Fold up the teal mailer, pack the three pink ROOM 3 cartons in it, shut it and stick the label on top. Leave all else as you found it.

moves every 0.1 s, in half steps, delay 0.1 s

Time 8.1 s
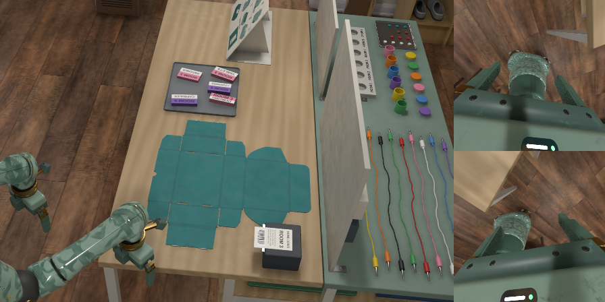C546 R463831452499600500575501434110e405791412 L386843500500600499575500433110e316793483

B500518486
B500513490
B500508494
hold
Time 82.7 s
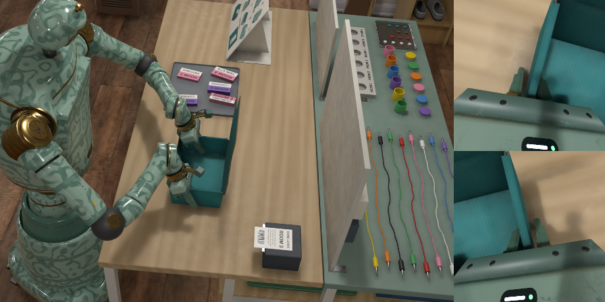C546 R503867539542590489489493401022e444821482 L508867601543590504495507400022e453823663

hold
hold
hold
hold
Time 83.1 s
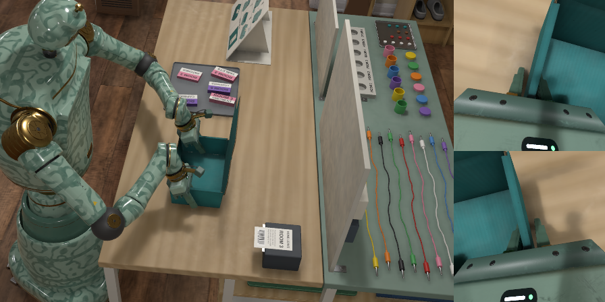C546 R503867539542590489489493401022e444821482 L508867601543590504495507400022e453823663

hold
hold
hold
hold
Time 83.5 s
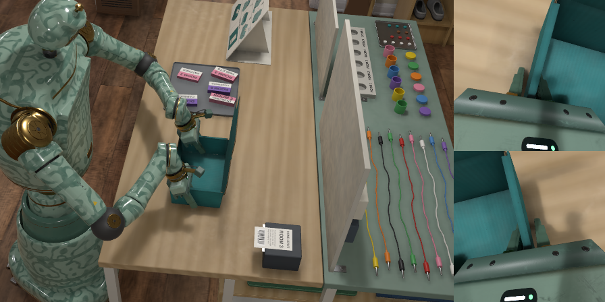C546 R503867539542590489489493401022e444821482 L508867601543590504496507400022e453823663

R500512497500500506500 L500512503502500504500
R500502497501500517500 L500502503501502517500
R505496497506498521500 L504496501499502523500
R506494500509496526500 L503494500495502527500
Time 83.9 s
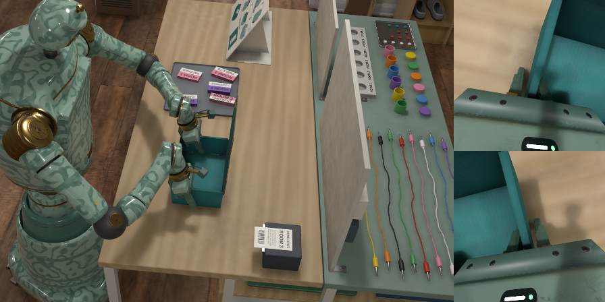C546 R502867539533594490490493401022e445820482 L508867601534594504494507400022e454822662

R502494501510498528500 L501494498495502530500
R497496503511498530508 L498496499494502532508
R499498504511498530500 L500498497495502533500
R500498506509500529500 L498498496498502530500
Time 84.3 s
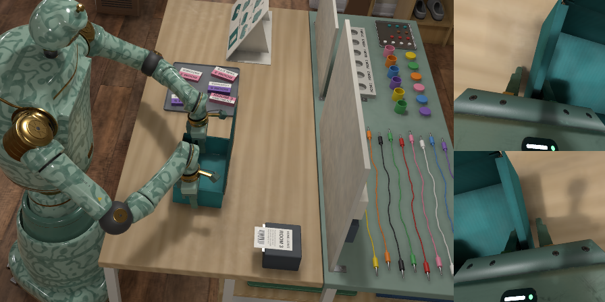C546 R503866539512599498492499400030e449817484 L508866601512599500492500400030e459819660

R500498503504500520500 L498498496500500518500
hold
hold
hold
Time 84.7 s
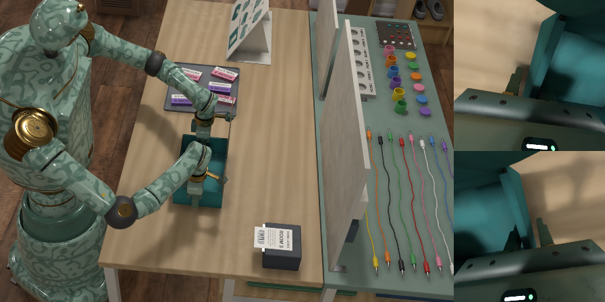C546 R503865539500600501493501400030e452814487 L508865600500600499492499400030e462816656

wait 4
L500502500
hold
hold
hold
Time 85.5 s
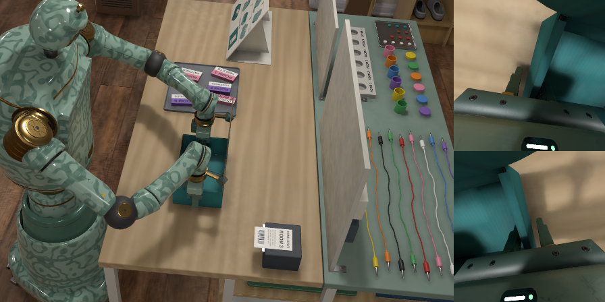C546 R503865539500600501492501400030e452814487 L508866600500600499492499400030e462816656

R503488503497502500505 L504488498503502500505
R507474504494502500500 L508472497506502500500
R507452504 L505450497506500500500
R502434504496500502500 L501434498506500500500
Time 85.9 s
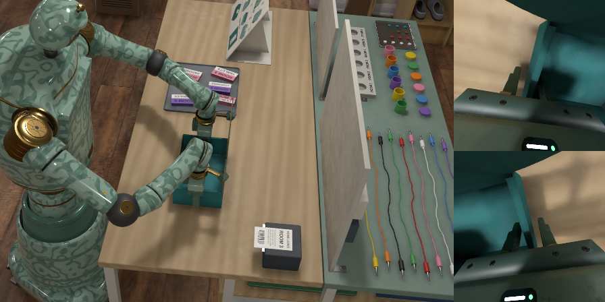C546 R504860540500600498492498400035e455811488 L509860600500600502491502400035e465812655

R499426502494500500500 L498426499504500501500
R499430502 L498430499504500501500
R498458499497500500500 L500458500
R500484500497500500465 L500486500503500500465
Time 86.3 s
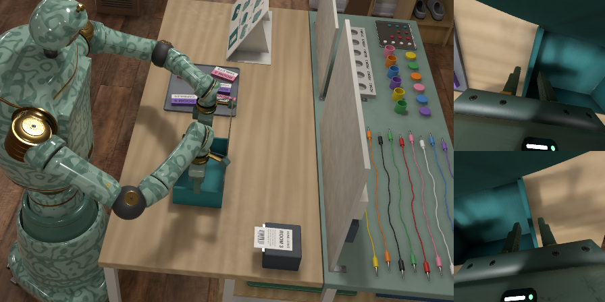C546 R504847540500600495492495400035e459802487 L509847600500600505491505400035e469803656

R499498504490500502500 L498498496510500498500
R501502508485500502500 L499502492517500499500
R501504508487500502500 L499504492514500499500
R500508506 L498508493
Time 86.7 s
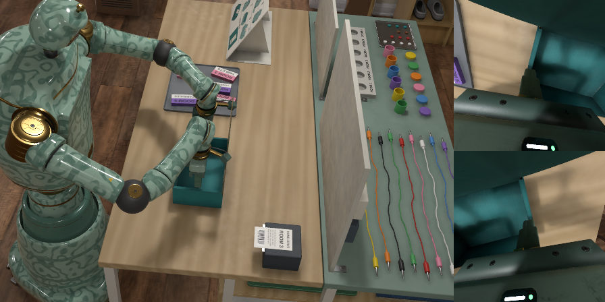C546 R504847541499599488492488401000e461800489 L510847598501599513492513401000e471801653

R499514502 L498514499500500500500e494516495
R497518500 L497518500e493522496
R499518502 L497518500
R499518502e493518508 L500518500
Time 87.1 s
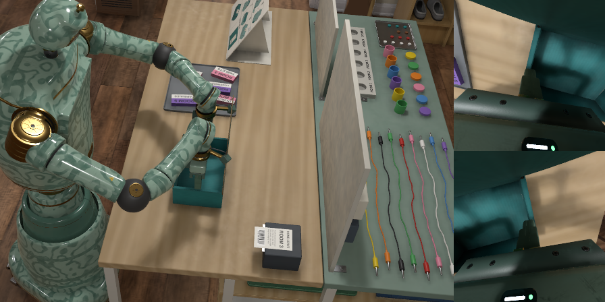C546 R504850542499599487492487401000e461801491 L509850598501599514491514401000e471804651

R500520500e492520506 L500524500
R500524500 L500528500
R500524497
R500524497
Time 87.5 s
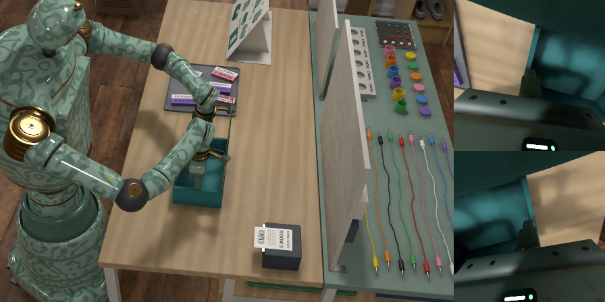C546 R504850542499599487492487401000e461803492 L509850598502599514491514401000e470804650

L499526502
hold
hold
hold
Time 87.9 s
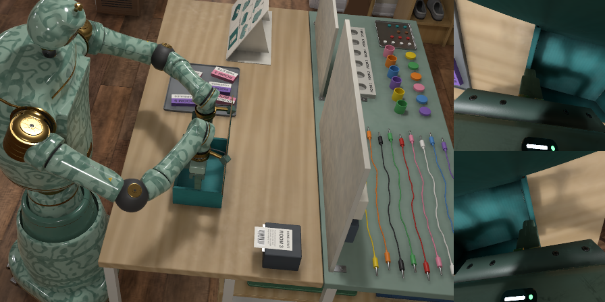C546 R504851542499599487492486401000e461803493 L509850598502599514491514401000e470804650

hold
hold
hold
R500522497
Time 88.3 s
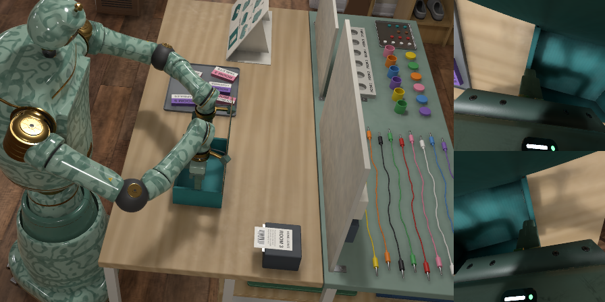C546 R504851542499599487492486401000e461803493 L509850598502599514491514401000e470804650

R500524497
hold
R500520497 L499520502
R500488497 L499490502
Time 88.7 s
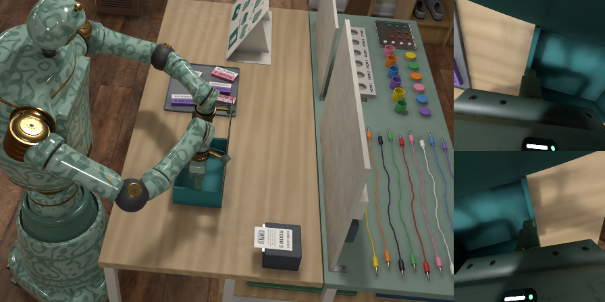C546 R504850542500599486492486401000e461802492 L509850598502599514491514401000e470804650

R497454492 L498458509499500502540
R481444470504500498500 L492454549497504500540
R457460446507500498500 L481474592497506500540e471494589
R449478434508500499500 L477494615496506502540e453510602
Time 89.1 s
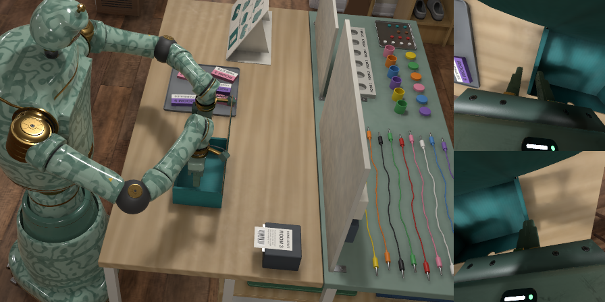C546 R500842536500599489492489401000e460797483 L507843608501599513489513401040e469800661

R451482428510500501500 L481498619496506502540e443508602
R451480428510502501500 L483500617496508502528
R448480428510500501500e442498423 L480498618496508502500
R450480430510500501500e437498429 L479498619496508502500
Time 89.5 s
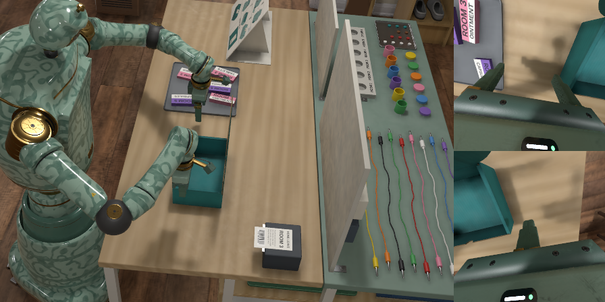C546 R490837521501600496491496400000e448796465 L503843633501600508484509402096e456801682

R454484434509500502500e437494435 L479498619496506502500
R470490458504500501500 L480498618496506502500
L480500618497508503500
L481500616497508503500
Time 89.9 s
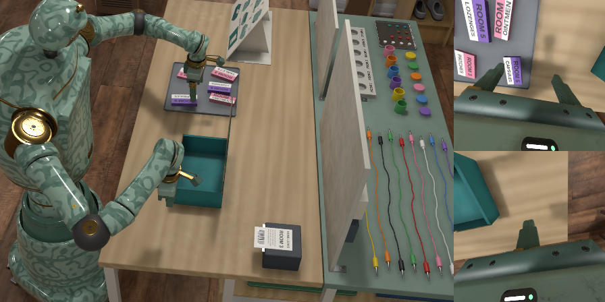C546 R484835511500600500491500400000e440795456 L499842658501600505478505403096e440797697

R500500500 L481498619496506502500
L480496618496506502500
L479498619497508500500
L480510615497508500500
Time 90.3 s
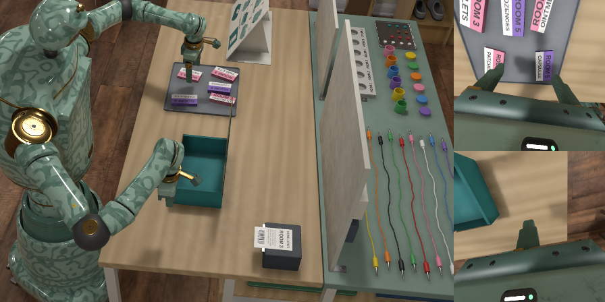C546 R484835511500600500491500400000e440795456 L494842683500600501473501404096e426789706

L481522610497506500500
L483542599499504502500
L486554580
L490540545
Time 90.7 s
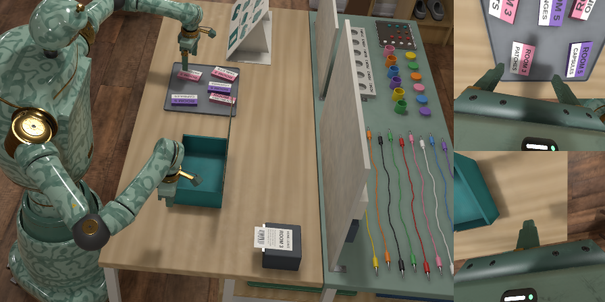C546 R484835511500600500491500400000e440795456 L491850704500600499470499404096e419784709

L495516515
hold
hold
hold
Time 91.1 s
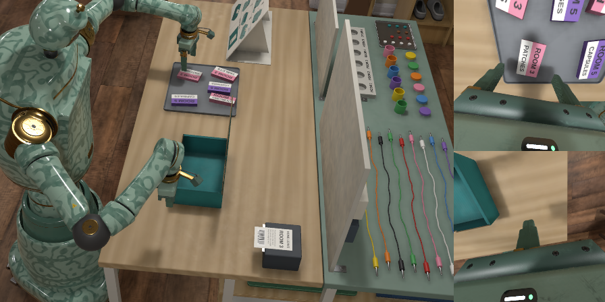C546 R484835511500600500491500400000e440795456 L490852706500600500470500404096e419784709

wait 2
L501500496
hold
L500498500
L499498502
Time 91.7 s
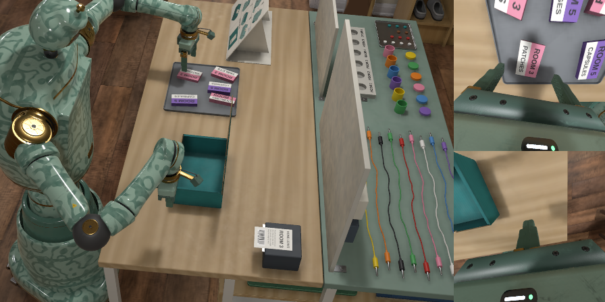C546 R484835511500600500491500400000e440795456 L490852706500600500470500405096e419785709

hold
L502514501500500500497
L505542504500500500496
L505558504
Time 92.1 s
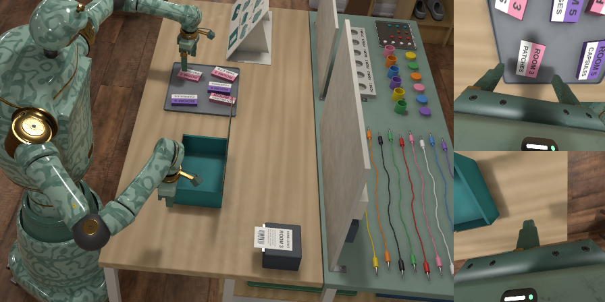C546 R484835511500600500491500400000e440795456 L491853706500600500470500404093e420785709

L503554503498498499497
L502542501
L500538500501500498497
L498528499
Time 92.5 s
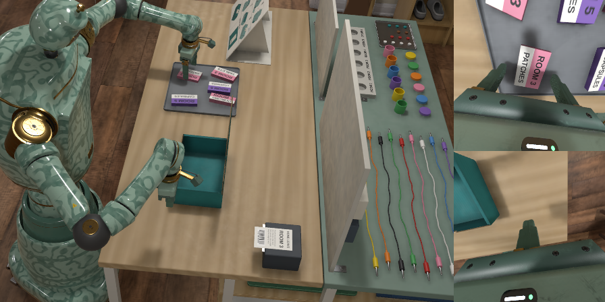C546 R484835511500600500491500400000e440795456 L491864707500600499471499404089e421791707

L497512500500500500497
hold
L500498500500500500497
hold
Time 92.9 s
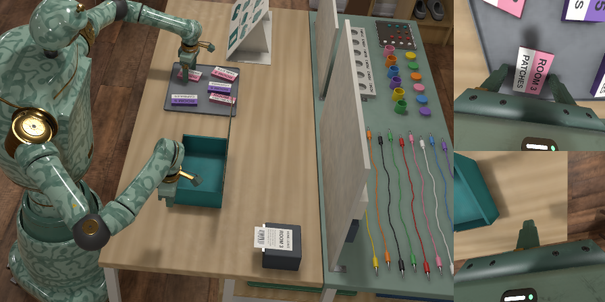C546 R484835511500600500491500400000e440795456 L491868707500600499471499404080e422793706

L500500500500500500497
hold
L498500499501500498497
hold
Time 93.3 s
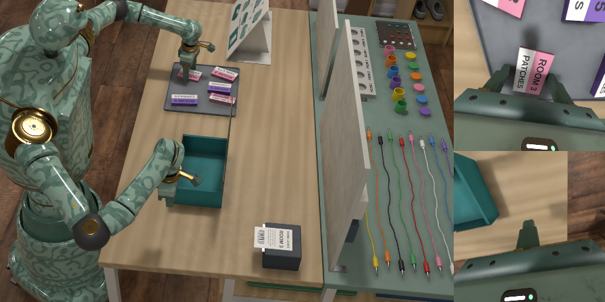C546 R484835511500600500491500400000e440795456 L491868707500600499471499404077e422793706

L499498502500500500497
hold
L500498500500500500497
hold
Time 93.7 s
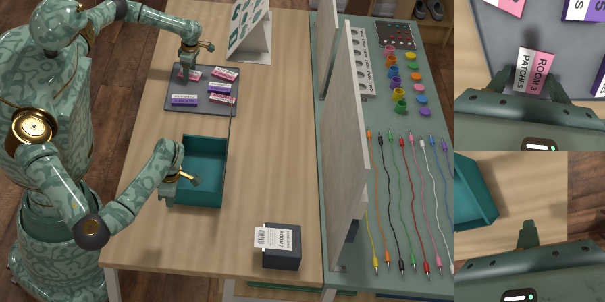C546 R484835511500600500491500400000e440795456 L491868707500600500471500404068e421793706

L500500500500500500497
hold
L500498500500500500497
L498498499
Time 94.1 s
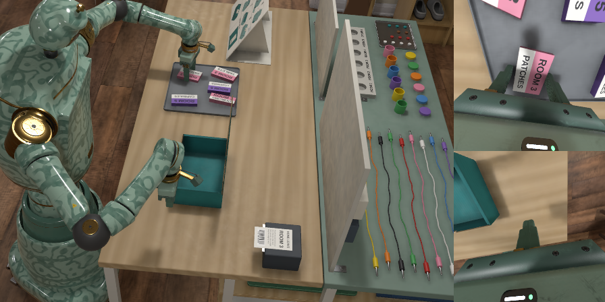C546 R484835511500600500491500400000e440795456 L491868707500600500471500404062e422793706

L498498499500500500497
hold
L499500502500500500497
hold
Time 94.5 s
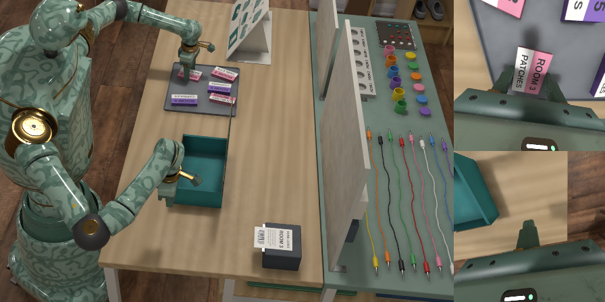C546 R484835511500600500491500400000e440795456 L491868706500600500471500404059e422793706

hold
hold
hold
L500470500
L500442500
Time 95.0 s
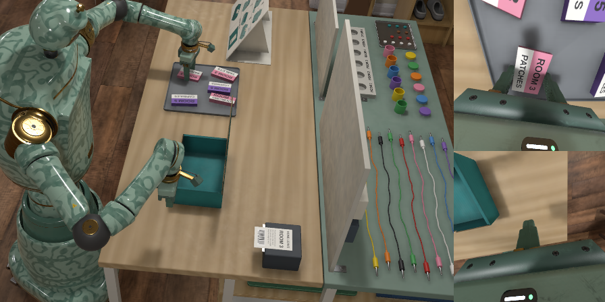C546 R484835511500600500491500400000e440795456 L491866707500600500471500404057e421792707

L500428500
L498428496
L500422482
L501420459
